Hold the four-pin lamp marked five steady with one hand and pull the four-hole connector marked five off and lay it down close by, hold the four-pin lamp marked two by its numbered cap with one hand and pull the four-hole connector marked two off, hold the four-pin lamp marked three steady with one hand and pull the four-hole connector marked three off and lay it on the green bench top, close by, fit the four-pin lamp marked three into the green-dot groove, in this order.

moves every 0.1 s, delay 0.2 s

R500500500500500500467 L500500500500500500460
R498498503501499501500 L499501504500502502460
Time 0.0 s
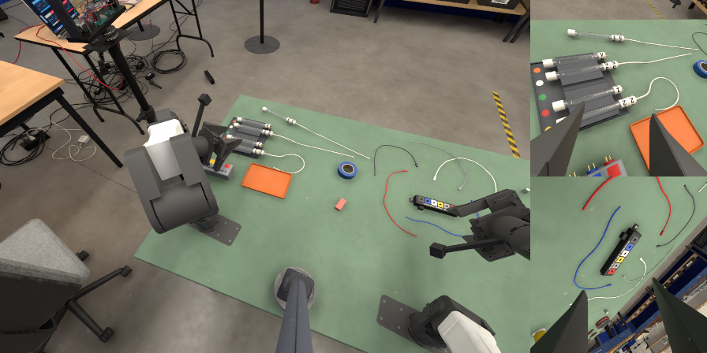C557 R618629301530570565455450574075 L476630373563561547564492424075

R493496508501498501500 L498502509500504505465
R483493517503496504500 L497506517500509510500
R470489526504492507500 L498509523499515515500
R460486534505490509500 L498512528499520519500
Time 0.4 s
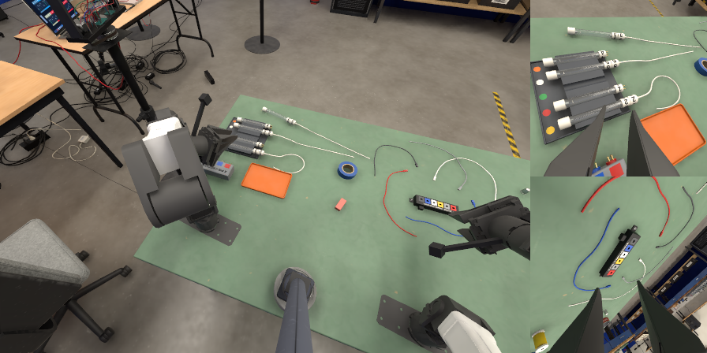C557 R617629302529570565455450574042 L476631374563564545563492422029

R453485538505489510500 L498514532498524521500
R450485540505490511500 L498516534498526522500
R449486540504491512500 L498517535497528522500
R448487540503492513500 L497517534497529521500
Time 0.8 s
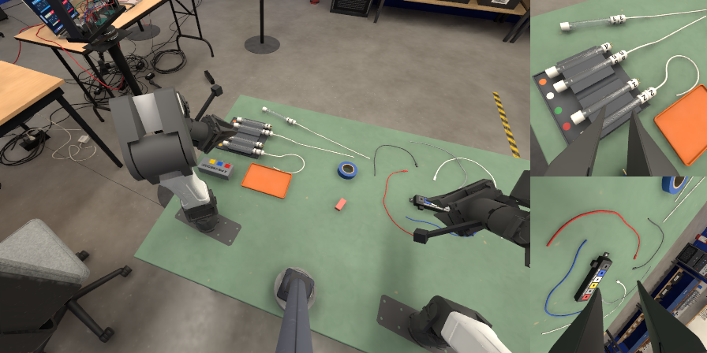C557 R603626312513569571453441566042 L475635383557576530544503410029

R447488540502493513500 L497517534496530521500
R446488539502494513500 L497517533495530520500
R445489539501496513500 L497517533495531519500
R444489541500497514500 L497517531495531517500
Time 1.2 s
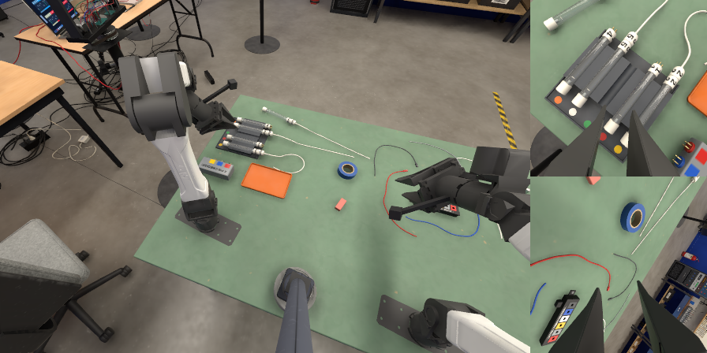C557 R585623325495568573457433560042 L474640395543589511511507401029

R445489542499498514500 L498517528495529516500
R446489541499500513500 L499514521495523512500
R446489541498501513500 L500510514496516508500
R445490540498502513500 L500506508497509504500
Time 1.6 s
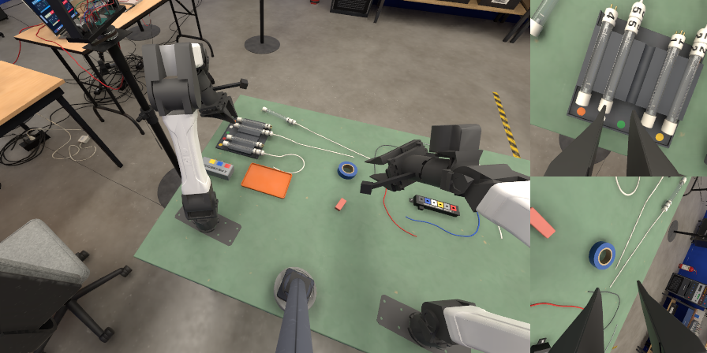C557 R567620338482567572466427559042 L473645406526596495476501403029

R445490540497502514500
R445491538496503514500
R447493537495504513500
R449494536495505512500
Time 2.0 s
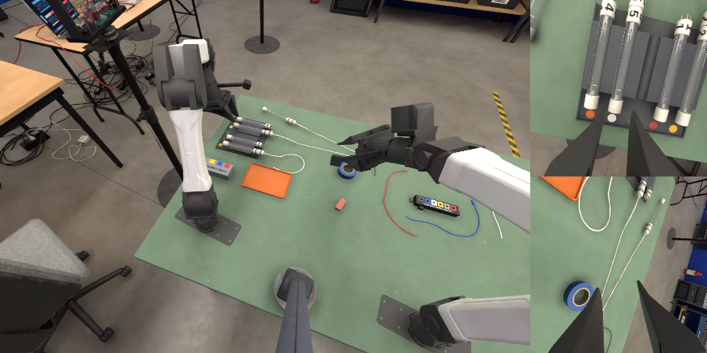C557 R549617351473566570479425562042 L473646408521597490467497406029

R451494535494505512500
R458495530495505510500
R469497522496504507500
R480500513497502504500
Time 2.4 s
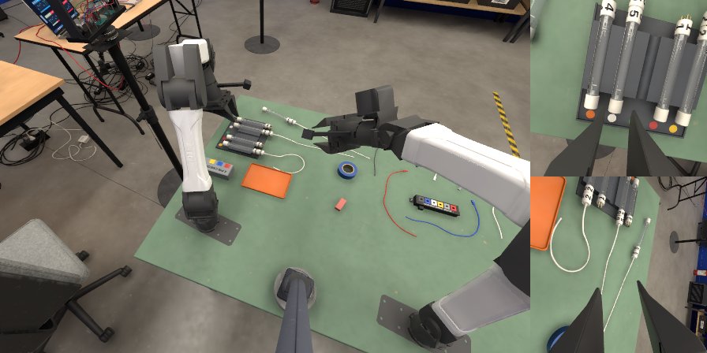C557 R532614363466565569494426567042 L473646409521597490467497406029

hold
hold
hold
L500503500499502501500
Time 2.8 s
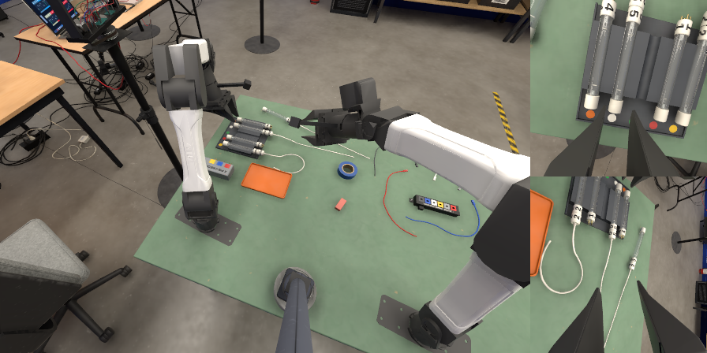C557 R526613367465564568499427568042 L473646409521597490467497406029

L500508499
L500513497
L501518497498501501500
L501523495
L501524496498501501500
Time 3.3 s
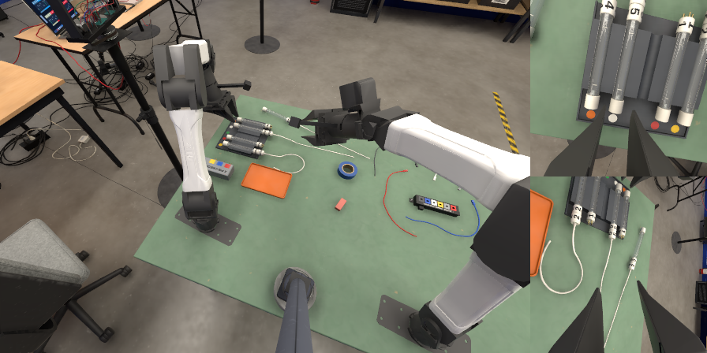C557 R526613367465564568499427568042 L473648409520597490467498406029

L501525497
L502523498
L502520498
hold
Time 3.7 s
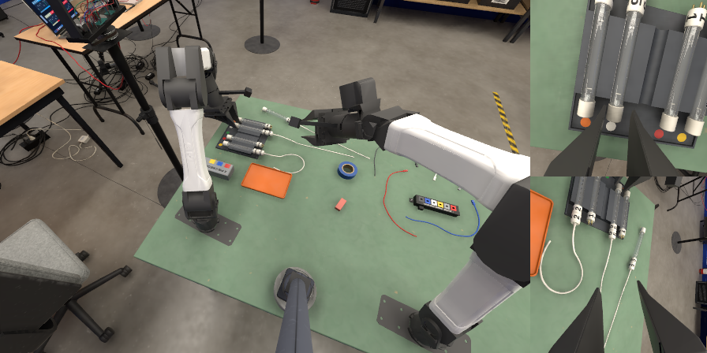C557 R526613367465564568499427568042 L473654408520597490466497406029

L501510498499500502500
hold
L501507498499500501471
hold
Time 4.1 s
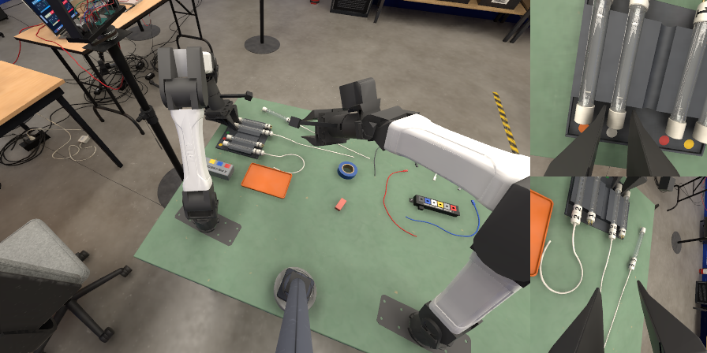C557 R526613367465564568499427568042 L474657408520598490466497406029

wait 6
L500495500500500501500
L501484502502500501500
L502474501502500500500
L503467499503499500500
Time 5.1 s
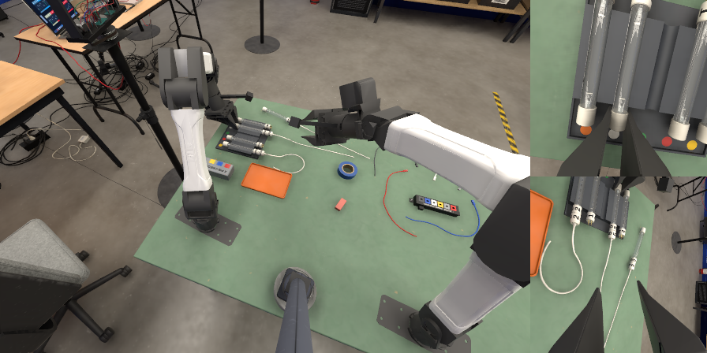C557 R526613367465564568499427568042 L474657408519598490466497406017

L506466490504496499500
L509469478505492498500
L511471463505488497500
L513473451505486496500
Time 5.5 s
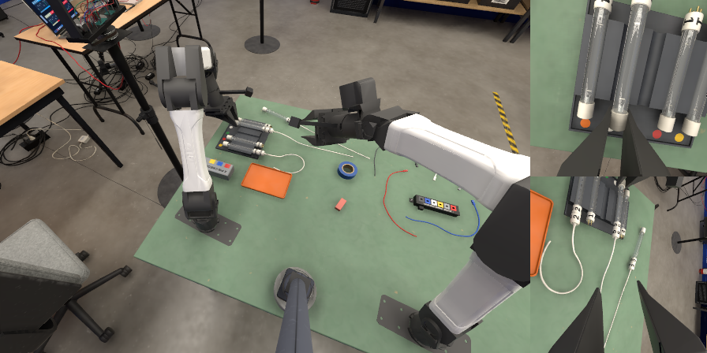C557 R526613367465564568499427568042 L474650407519598491468498405017

R497503502 L514474446505485495500
R495503502 L515474443505484495500
R491504504499500500500 L515475442504485494500
R487506507500500501500 L514476444503486494500
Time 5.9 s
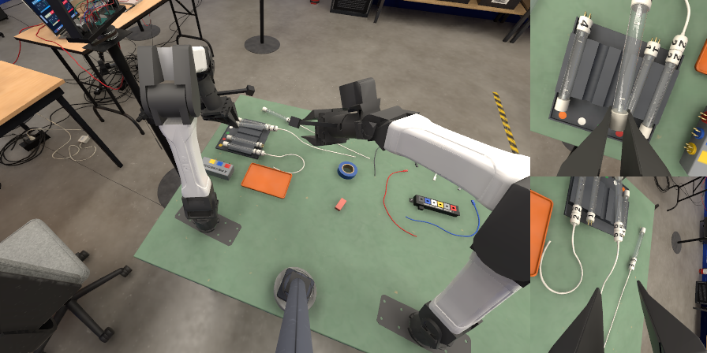C557 R526613367465564568499427568042 L477641394523597500482504402017

R481510508499499501500 L512481454502489494500
R476513509499498501500 L510487466502492495500
R477512508 L507493479
R482509506 L505496488500498498500
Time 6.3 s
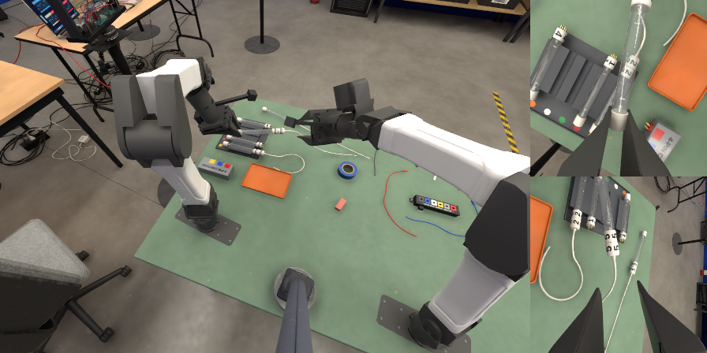C557 R523615368464564567499428569042 L480633376527596509499510400017

R489504505500500500500 L504498494
hold
hold
hold
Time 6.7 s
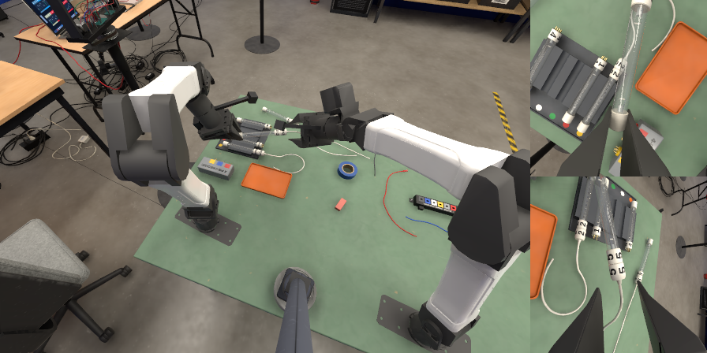C557 R517618370462565566498428570042 L481631372528595512504511401017

R496503504
R494504506500501500500
R491508509
R490511511
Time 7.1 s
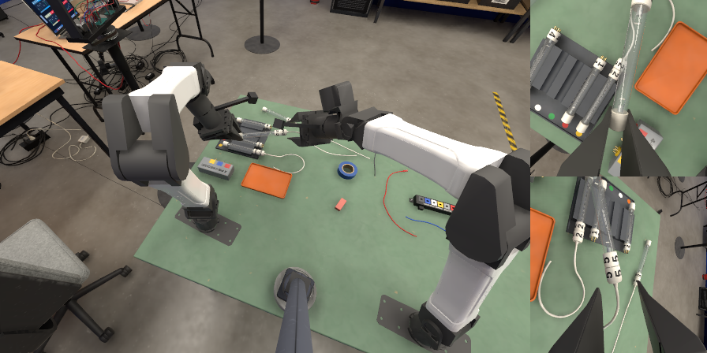C557 R517617370462565566498428569042 L481631371528595511504511401017

R489512512500500500500
R490511511500500500460
R492507509500500500460
R494504507500500500473
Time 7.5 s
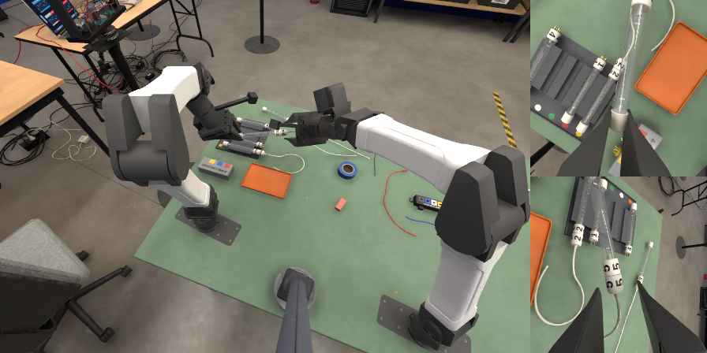C557 R514621373463565566498428570042 L481631371528595511504511401017

hold
R495500505
hold
hold
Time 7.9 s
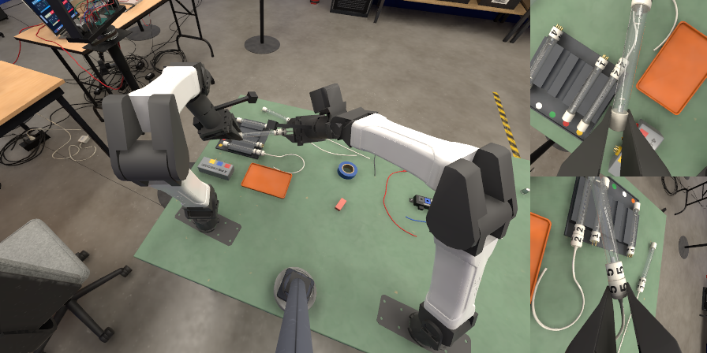C557 R513623374463566565497429571018 L481632372527596512505511401017

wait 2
R506502509502504499500 L498501494499501501500
R516505514501507496500 L493504494498500504500
R525507516501510494500 L487506494498499507500
R535509520501513492500 L482509494497498510500
R545511523501517490500 L477511493497498512500
R556514526500520488500 L472513493497497515500
R567516529500523486500 L467515493496496518500
R577517532500526483500 L461517492495495521500
R589519534500529481500 L456519492495494524500
R598521535499532479500 L451520491495494527500
R599521535 L450520491
R598520534
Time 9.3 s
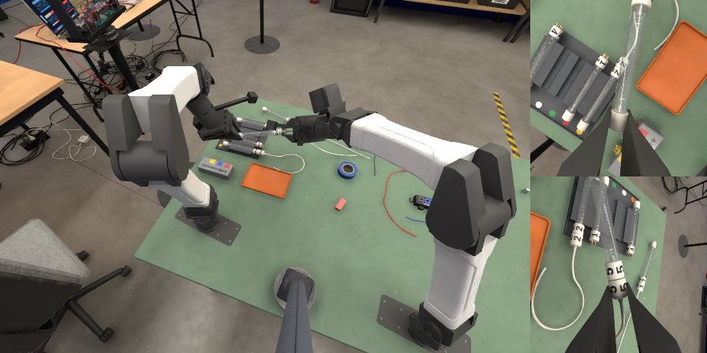C557 R516623375466567566498430571018 L480632372525596512507511401017

R580514528500525485500 L464514491495496519500
R536510508
hold
hold
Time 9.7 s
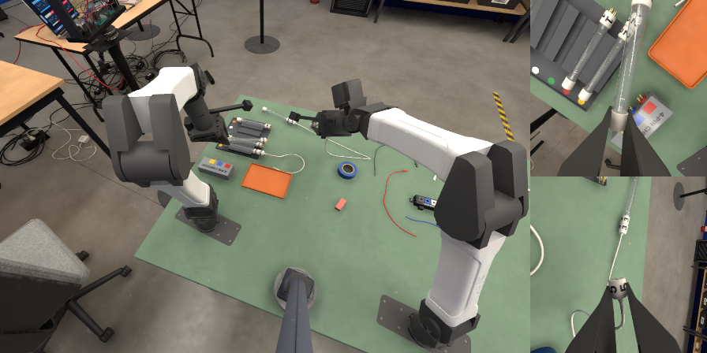C557 R541627385495569572507428570018 L469636371505599510510510401017

hold
R494508500497499501500 L501502507499502499500
R486512503495496504500 L504502519499505496500
R472520506491492508500 L506506536498510494500
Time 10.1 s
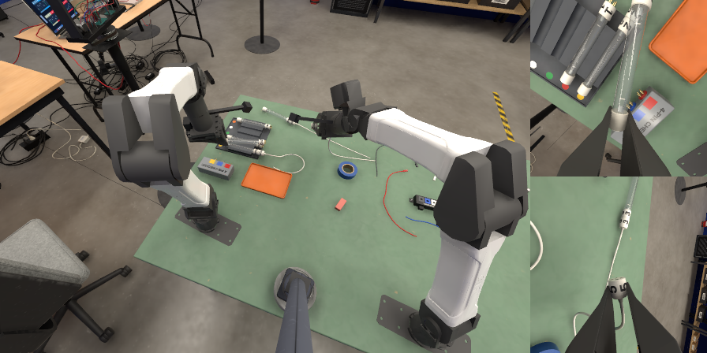C557 R540627385497570571506429570018 L468636371502600510509509401017

R460528507488488512500 L506510549497514494500
R452535507485486514500 L507515557496517493500
R448539505483485515500 L507519558494519493500
R449539505483486514500 L508520559494520492500
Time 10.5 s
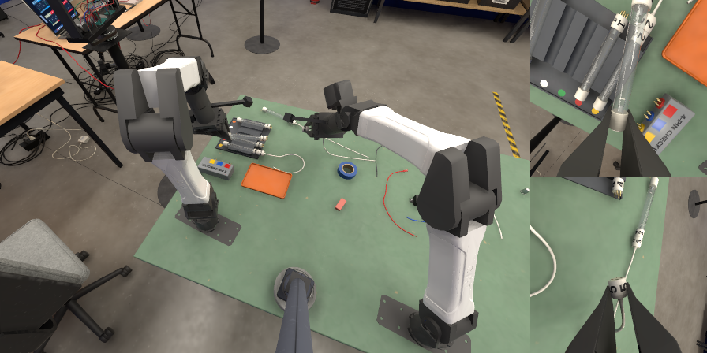C557 R531633386483575563505436577018 L470639381508600504498504400016

R454535504485488513500 L508520557494520492500
R466531502488491509500 L508518549495517492500
R479529499491494505500 L507516538496514493500
R489529497 L506512524497509495500
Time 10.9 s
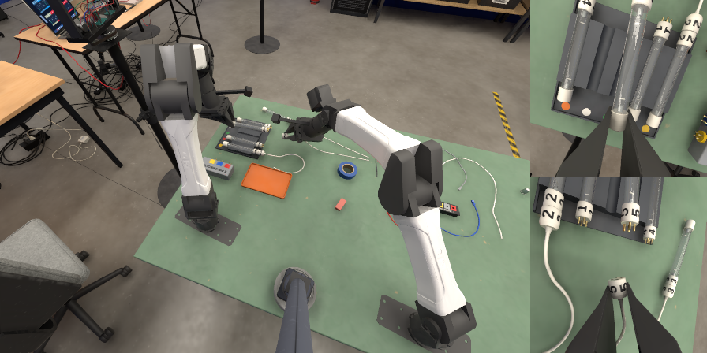C557 R515644389461580547501450587018 L472645401516599495475499403016

R495528497 L505508513
R496523497 L504504505
R497521497
L504501501499502498500
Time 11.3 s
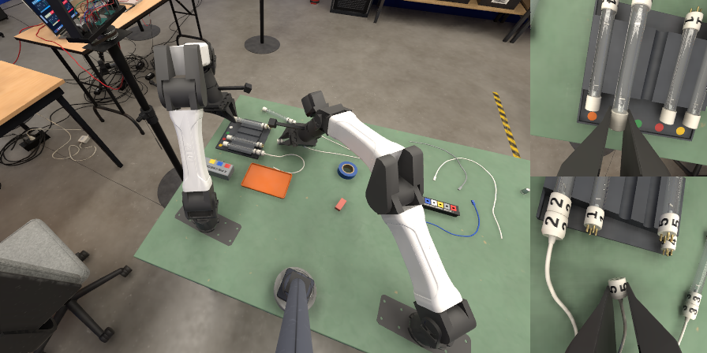C557 R512651389458581541500454589018 L473649409519598491467498406016

R498514495498500500514
R499512494
R500512492
R501511490
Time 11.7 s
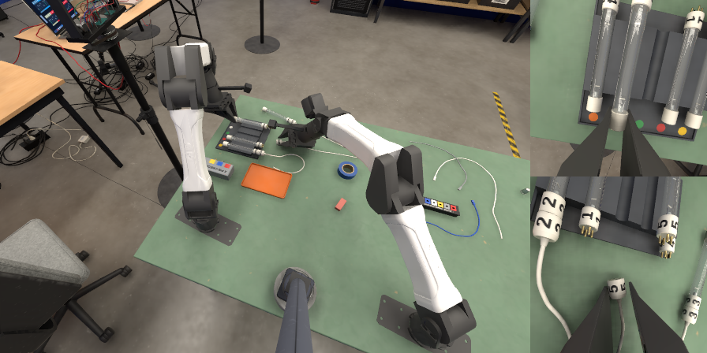C557 R512651391456578545501451587032 L473649410520598491466498406016

R500507490
R500505491495499499500
hold
hold
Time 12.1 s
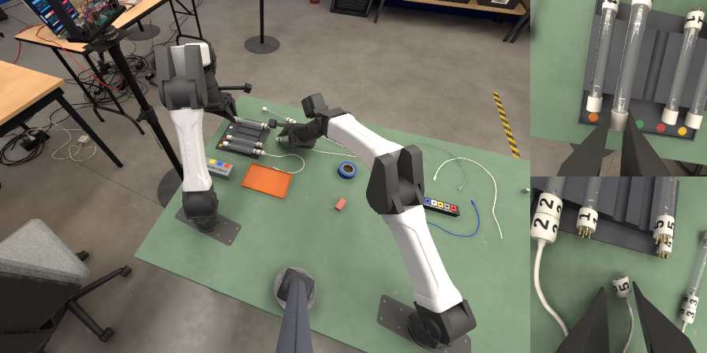C557 R512651391457579544501452588032 L473649410520598491466498406016

R502497493498499499500 L504501499500500499500
R507488492499499500500 L503503498
R509477488 L504507497500499499500
R510466487 L504510495
R509456493502500501500 L504514496499499499500
R507453499 L503515497498500499500
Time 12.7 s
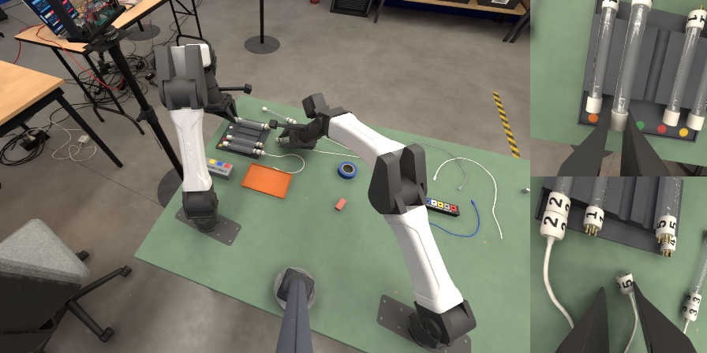C557 R513650389457580543500453588032 L473651410520598491466498406016

R504463500503500501500 L503515498
R502474500 L504516497
R501480501502499501500 L504515496
L504512496498500499512
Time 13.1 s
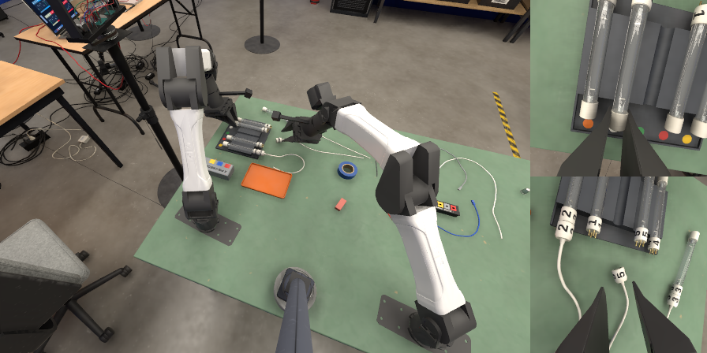C557 R515640387457579543500453588032 L473655409520598491467498406016

L503508497
hold
hold
hold
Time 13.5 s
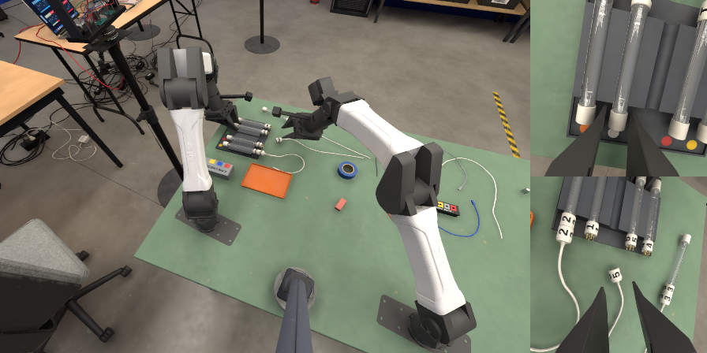C557 R515637387456579543500452588032 L473657409520598491467498406028

L503506498
hold
hold
hold
R500492497503500500510 L503496500500500499500
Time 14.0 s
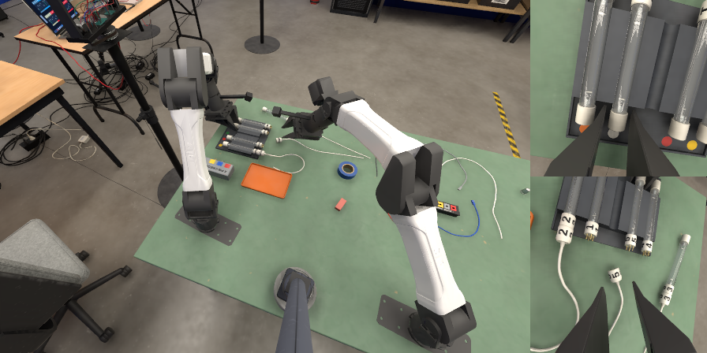C557 R515637387456579543500452588032 L473657409520598490467497406028

R499489492507500498500 L503487502501500499500
R500483484512500497500 L502477503
R498473476516500497500 L502469504
R495465467521500497500 L505467502
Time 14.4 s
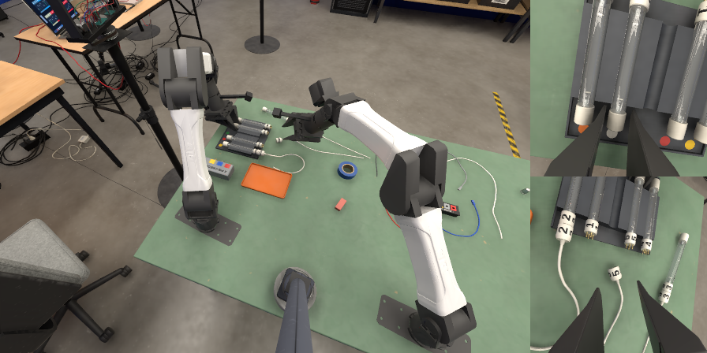C557 R515636386458578546500449586042 L473656408520597489467496406028

R493461462524500498500 L507469497
R494463460524501498500 L511478487502499499500
R495466462522501499500 L516485477
R497473468518502499500 L523491463501499498500
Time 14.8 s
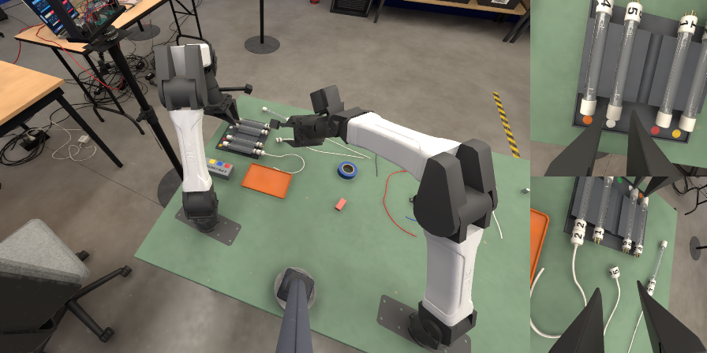C557 R513627376460567563498431573042 L474648407520597490467497406028

R498480476513501500500 L528493454
R499486484 L532494447
R499490491505500500500 L534496444
L531500449500500498500
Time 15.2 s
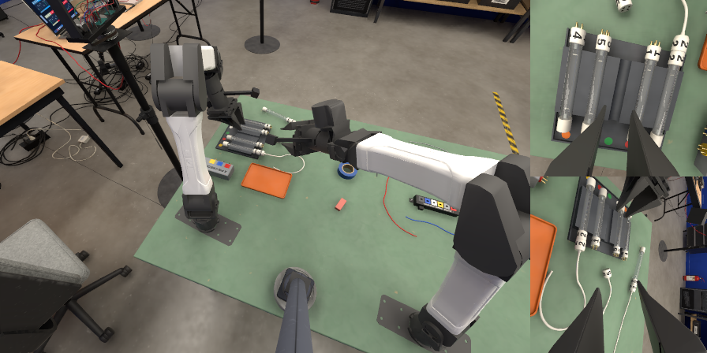C557 R512619366462555574498419559042 L481646396521597491468498405028

L524503457
L517504470
L511503480
L507501490501501499500
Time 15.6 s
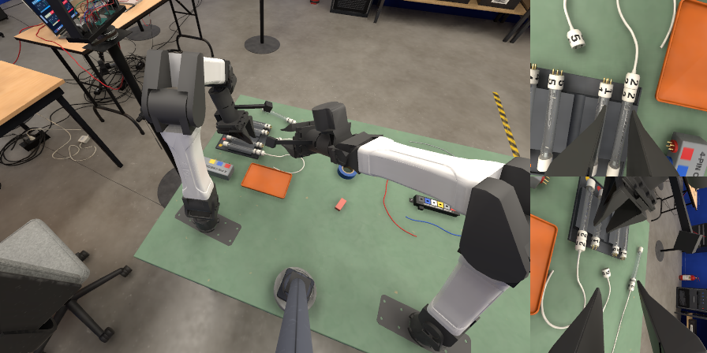C557 R512619365463554575498418558042 L490646380522597491468498405028

hold
hold
hold
L502505498499500500500
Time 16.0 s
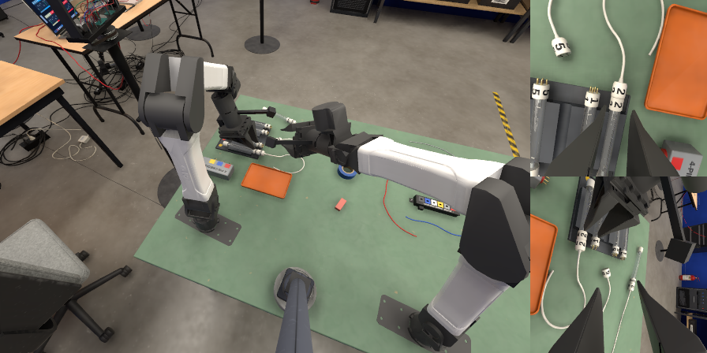C557 R512619365463554575498418558042 L492647376522597491467498406028

L501511497
L500518498498500501500
L500524498
L501526498499500502500
L501525497
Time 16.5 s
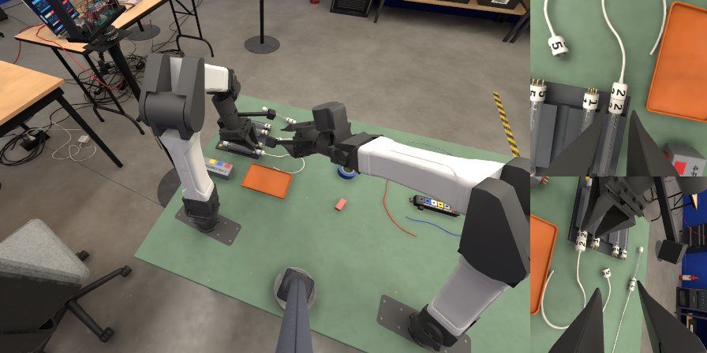C557 R512619365463554575498418558042 L492650376522597490467498406028

L501519498
hold
L500508498
L500507498499500501471
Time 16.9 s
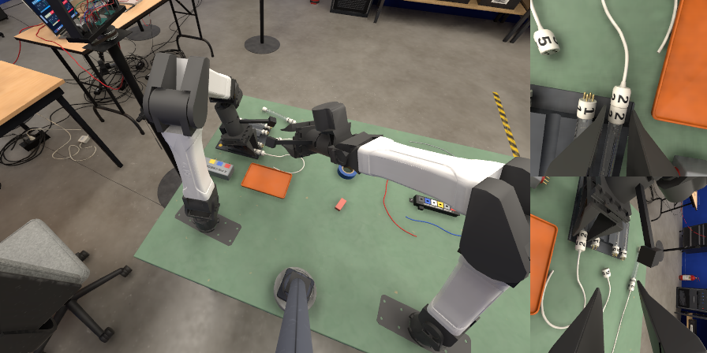C557 R512619365463554575498418558042 L492656376521597491467498406028

hold
hold
L499506497
hold
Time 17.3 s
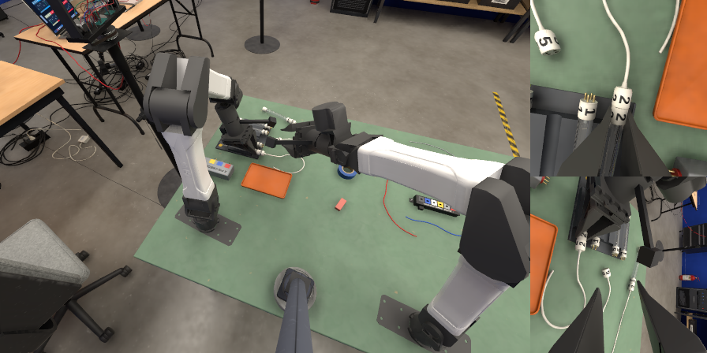C557 R512619365463554575498418558042 L492656376521597491467498406016

hold
L499497500500500501500
L499487503501500501500
L500477503502499500500
L501470502502498499500
L502469498501494498500
R499494498 L502472494499490496500
R498496500 L503473491499485495500
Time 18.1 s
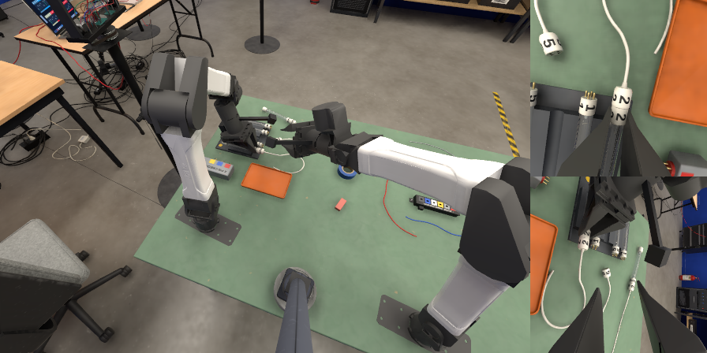C557 R512619365463554575498418558042 L492652376521597490468497405016

R495498502501499501500 L503472492499482494500
R488504504500498501500 L504472489498480494500
R481509506499497501500 L504475488497481494500
R474515507497497500500 L503480489497484494500
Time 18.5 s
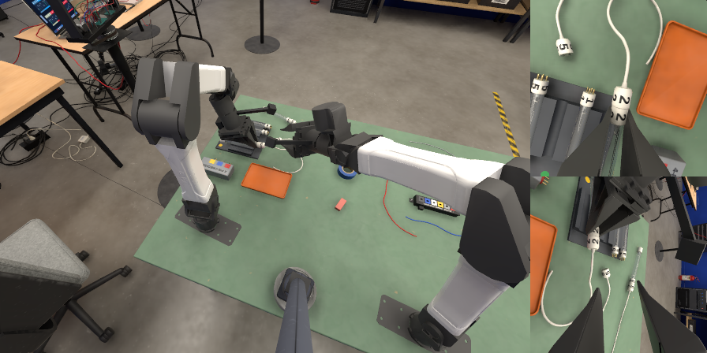C557 R512619365463554575499418558042 L493643374526596493481498402016

R471517507497496500500 L502484492497488495500
R475515505497497500500 L501489494498492497500
R481512504497498500500
hold
